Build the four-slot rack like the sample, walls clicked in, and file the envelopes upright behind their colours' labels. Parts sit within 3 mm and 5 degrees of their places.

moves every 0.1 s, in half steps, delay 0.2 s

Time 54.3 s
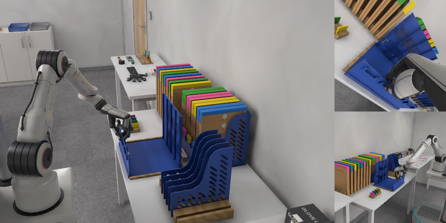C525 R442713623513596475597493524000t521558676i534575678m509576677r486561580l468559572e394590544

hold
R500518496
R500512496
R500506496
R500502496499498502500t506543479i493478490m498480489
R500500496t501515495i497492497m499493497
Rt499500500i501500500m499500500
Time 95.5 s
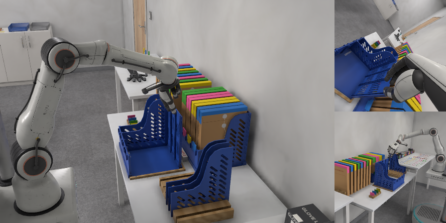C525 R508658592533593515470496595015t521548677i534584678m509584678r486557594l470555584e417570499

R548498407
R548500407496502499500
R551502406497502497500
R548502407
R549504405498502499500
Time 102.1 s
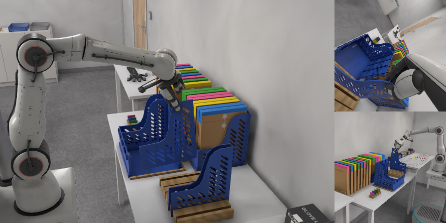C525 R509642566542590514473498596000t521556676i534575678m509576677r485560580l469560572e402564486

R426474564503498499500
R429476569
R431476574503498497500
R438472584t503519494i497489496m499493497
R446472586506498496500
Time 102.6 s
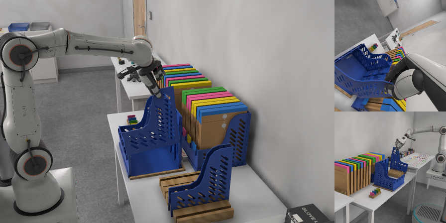C525 R489634584543589515472497596000t521556676i534575678m509576677r485560580l469560572e391563483

R458474589506498496500
R467478588506498496500
R479486582504498495500
R491492569
R497498552
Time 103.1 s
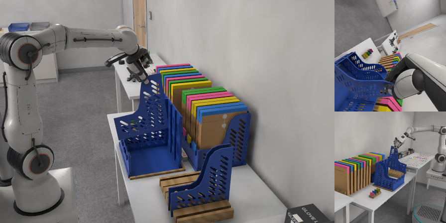C525 R475627608546587517472496596000t521556676i533576679m509577678r485560580l469560572e393563487

R504502536504500500500
R506502519
R505502510503500499500
hold
hold
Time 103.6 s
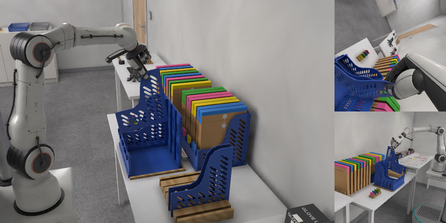C525 R475628622548586518472496596000t521556676i533576679m509577678r485560580l469560572e398565495

hold
hold
hold
hold
R500498496
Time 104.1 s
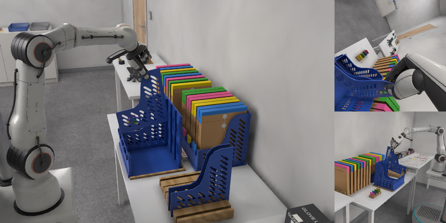C525 R475628623548586519471495596000t521556676i533576679m509577678r485560580l469560572e398565496

hold
hold
hold
R502498501
R504502501
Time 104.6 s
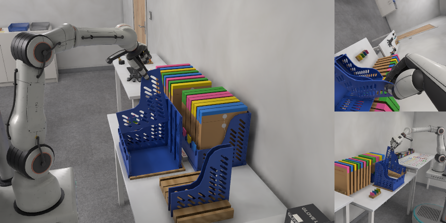C525 R475628623548586519471495596000t521556676i533576679m509577678r485560580l469560572e398565496

R503504503
R503502503
R503502503
R504502501
R506506500
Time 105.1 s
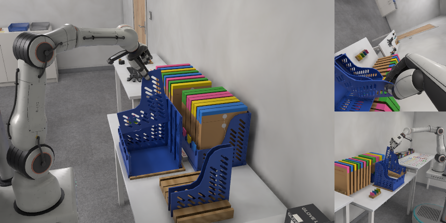C525 R476629624548586519471495596000t521556676i533576679m509577678r485560580l469560572e399565497

R506510500
R504512500
R502512501
R501514496
R500516494500504500500
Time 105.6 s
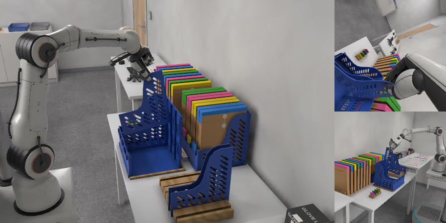C525 R478632625548586519471495596000t521556676i533576679m509577678r485560580l469560572e401566499

R504514495501502498500
R504512500
hold
R499500497
hold
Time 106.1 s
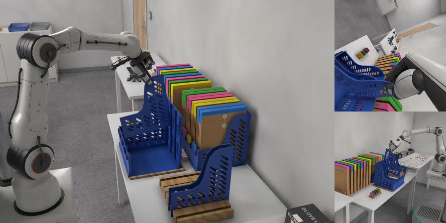C525 R479636625549585518472495596000t521556676i533576679m509577678r485560580l469560572e401566499

hold
R499498497
R500500496500498500500
R500502496
R499502497
R499504497
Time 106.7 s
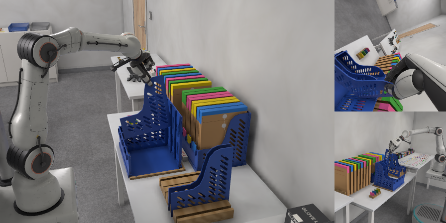C525 R479637625549585519471495596000t521556676i533576679m509577678r485560580l469560572e401566499

R499504497
hold
hold
hold
R508506495502500505500
R520516493503500510500
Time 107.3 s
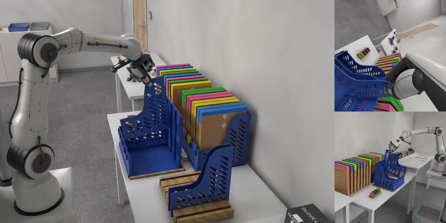C525 R479638625548585518472495596000t521556676i533576679m509577678r485560580l469560572e401566500

R531524497499498515500
R536528505498498516500
R538534508496500516500
R532540506496500516500
R520552503498500510500
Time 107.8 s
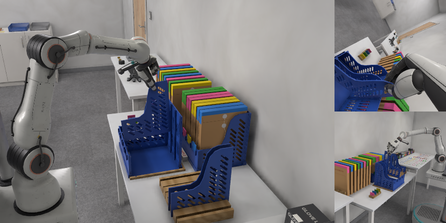C525 R485644625540590519471493596000t521556676i533576679m509577678r485560580l469560572e408568504

R511566500
R501576498
R499580497500500500500
R501568498
R500552496
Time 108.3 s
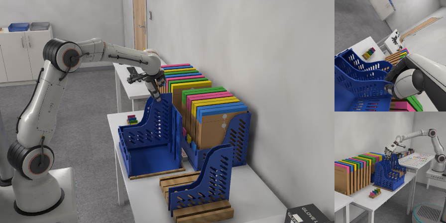C525 R489661627532593517472493596000t522556676i533576679m509577678r485560580l469560572e416573511

R500528496
R499514497
hold
R501500498
hold
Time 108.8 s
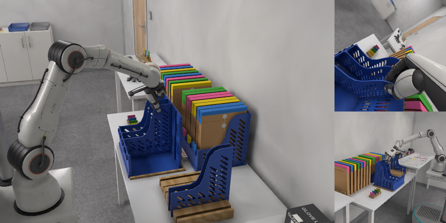C525 R489674627532593516472493596000t522556676i533576679m509577678r485560580l469560572e418575514

hold
Rt501509497i499494498m500496499
Rt500501500i500499500m500499500
Rt500499500i500501500m500501500
Rt500499500i499502500m500502500
Rt500498499i499502499m500502499
R499498497t500498500i500503500m500503500
Rt500494500i500507500m500506500r500500504l501497503
Rt500496500i501505500m500504500r500498505l500498504
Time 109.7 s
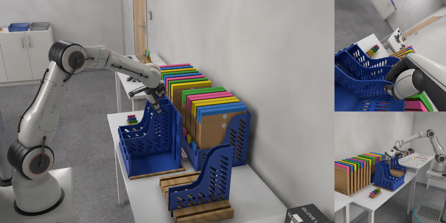C525 R490674627532593516472493596003t522554677i533578679m509579678r485560580l469560572e419576514

Rr501496506l501497508
Rr500498508l500499505
hold
Rr500501505l501500502
Rr500500503l501500502
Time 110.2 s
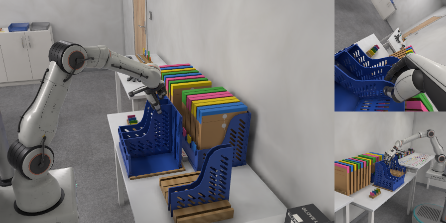C525 R490674627532593516472493596013t522549676i534584678m509584678r486557587l469556580e419576514

Rr500500503l501500502
Rl500500502
R495490496
R491478495l501499502
R486462491
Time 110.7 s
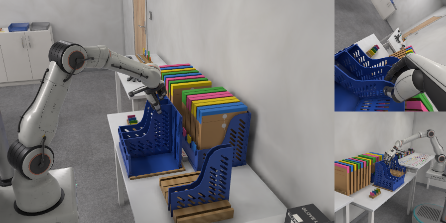C525 R490674627532593516472493596013t522549676i534584678m509584678r486557594l469556583e418576514

R484450485
R490450475
R507464458
R526476437
R542480418
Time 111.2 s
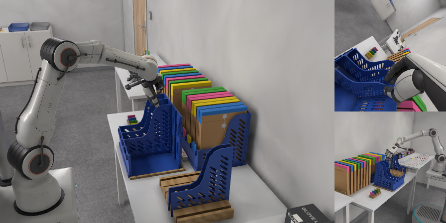C525 R487663623532593517472492596013t522549676i534584678m509584678r486557594l470555585e414572509

R549484410497500501500
R553490407496500500500
R554492409t500499500m500501500
R553494407
R553496405496500499500
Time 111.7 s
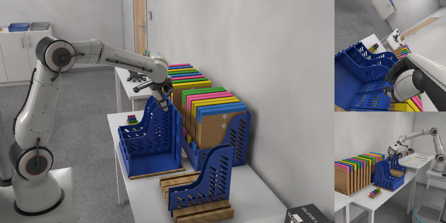C525 R499659600532593516472493596013t522549676i534584678m509584678r486557594l470555585e413569500

R553498407
R553498407
R553498407496502499500
R551498406
R551500406
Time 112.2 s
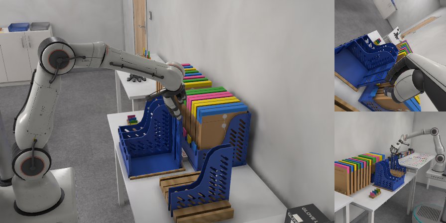C525 R514658575533593515471494596014t522548676i534584678m509585678r486557594l470555585e416569494

R551502406498502499500
R551502404496502499500
R551502406
R550506408499502497500
R549510412499502497500
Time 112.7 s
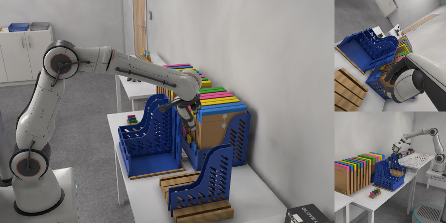C525 R528659550534593514472496596014t522548676i534584678m509585678r486557594l470555585e422570489

R546512417
R539514436497500497500
R527514457
R516508476
hold
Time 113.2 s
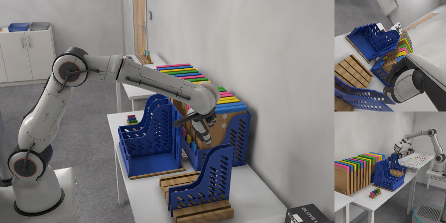C525 R540662529536592514473496596014t522548676i534584678m509585678r486557594l470555585e431574483

R499500497
hold
hold
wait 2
R497498501
R497498503
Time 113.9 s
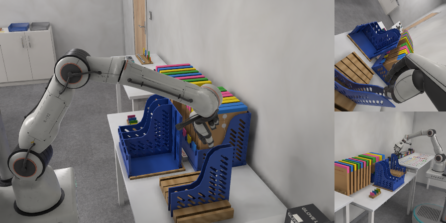C525 R542663527536592513473497596014t522548676i534584678m509585678r486557594l470555585e432575482

hold
hold
hold
R501506498
R505514498
R509520499499502502500
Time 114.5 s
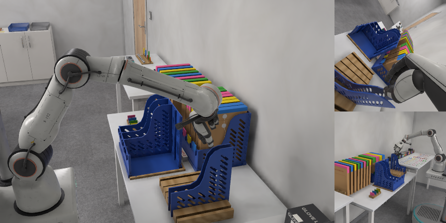C525 R542663527536592513473497596014t522548676i534584678m509585678r486557594l470555585e432575483

R510524502
R509526504
R509526504
R509522504
R506518502
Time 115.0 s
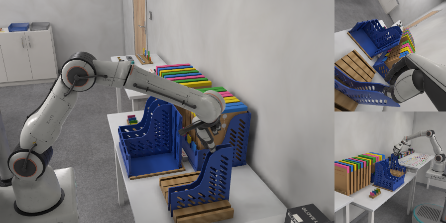C525 R544670528535593512474498596014t522548676i534584678m509585678r486557594l470555585e436577483

R502510501
hold
hold
Rt500502500i500496499m500497500
Rt500504500i500494499m500495500
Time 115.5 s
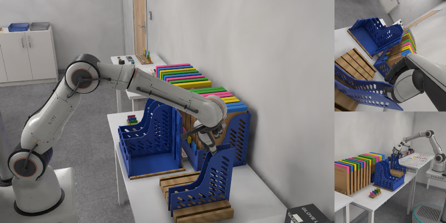C525 R546674528536593512474497596014t522548676i534584678m509585678r486557594l470555585e439579483

Ri500494500m500495500
Rt500504500i500501500m500495500
Rt499504500m500495500
Rm500495500
Rt500499500i500500501m500499500
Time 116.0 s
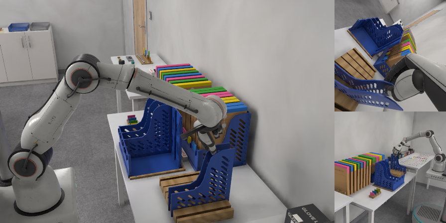C525 R546674528536593512474497596004t522553676i534580678m509578678r486557594l470555585e439579483

Rt501507498i499496499m499497498r500500498l500500499
R498500499t502515495i498492498m499494496r500500496l501500496
Rt502520493i498491496m499491495r500500496
Rt502517493r500500496l501501496
Rt502517494i499494498m499490495r500500496l501501496
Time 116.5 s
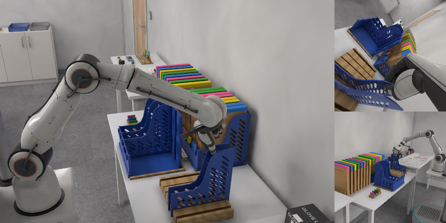C525 R546674528536593512474498596000t522556676i533577677m509577678r486557591l470555582e439579483

Rr500500496
Rr500501496l500501497
Rr500501496l500501497
R499496497
R499486497r499501496l500501497
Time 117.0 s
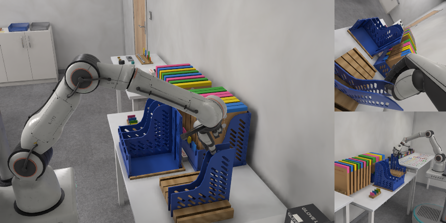C525 R546674528536593512473498596000t522557676i533577677m509577678r486558585l470557576e439579483

R499474497
R496456500
R492442505r500502498l500501499
R482430513501500498500
R473430522
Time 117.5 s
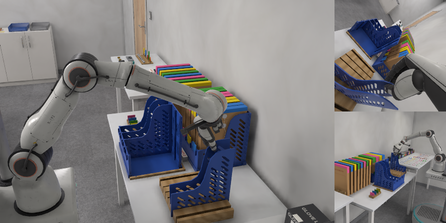C525 R546667528536593512474497596000t522556676i533577677m509577677r486559581l469558573e437578483

R457434535501500498500
R444444547503500499500
R432456555503500497500
R425464563t501516494i499492497m500491496r499501499
R421468568501500496500
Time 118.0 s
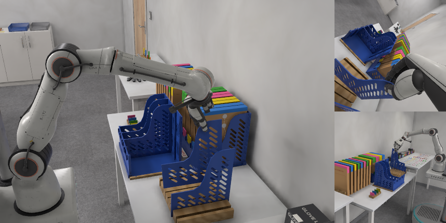C525 R535650538538592513474497596000t522557676i533578677m508576677r486560580l469559572e425571485

R421468568503500497500
R423466563503498499500
R425464561503498499500
R429464558503498499500
R427462558503498499500
